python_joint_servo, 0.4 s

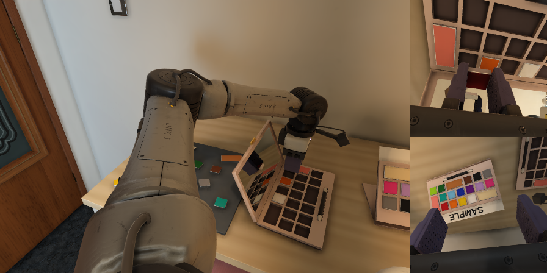R joints 111 22 -92 91 -70 96 -110, 515 -51 1089, 0 0 -100, 0 100 0, 94. L joints 92 33 -105 83 -86 77 -45, 600 195 848, -1 0 -100, -100 7 1, 29. Torso joints 471. Base. Camera 11 182 1290, 76 36 -54, 41 -91 -3
right.servo_j([1.939, 0.379, -1.599, 1.582, -1.227, 1.674, -1.925])
right.gripper.move(0.094)
left.servo_j([1.609, 0.582, -1.829, 1.447, -1.497, 1.344, -0.792])
left.gripper.move(0.029)
torso.move(0.471)
base.move(0.000, 0.000, 0.000)

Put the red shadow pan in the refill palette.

right.servo_j([1.940, 0.379, -1.599, 1.582, -1.226, 1.674, -1.925])
left.servo_j([1.572, 0.542, -1.843, 1.353, -1.505, 1.307, -0.844])
left.gripper.move(0.001)
torso.move(0.470)
